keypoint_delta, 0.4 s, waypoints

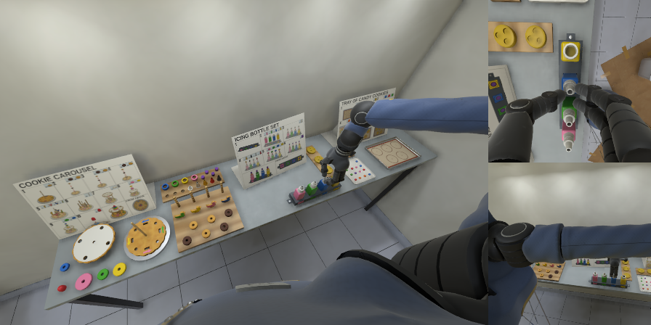R 403 756 534, -1 100 0, 32 0 -95, 14, tips 0 -19 176, 15 18 178, -15 17 178. Base. Head -15 50. Camera 885, 0 77 64, 100 0 0

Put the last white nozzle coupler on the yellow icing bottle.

R482467499500501499500501499t500500500i500499500m500500500 E501500
